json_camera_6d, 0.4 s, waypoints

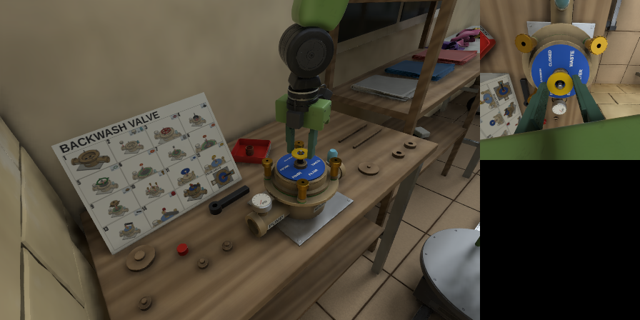R 150 -16 622, 11 81 57, 80 28 -54, 43. Base. Camera 529, -11 -81 -57
{"arm": {"position": [0.150, -0.016, 0.622], "rotation": [0.595, -0.515, 0.617, 0.796, 0.275, -0.539], "gripper": 0.043}, "base": [0.000, 0.000, 0.000]}

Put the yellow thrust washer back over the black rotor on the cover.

{"arm": {"position": [0.152, 0.002, 0.635], "rotation": [0.595, -0.515, 0.617, 0.796, 0.276, -0.538], "gripper": 0.037}, "base": [0.000, 0.000, 0.000]}
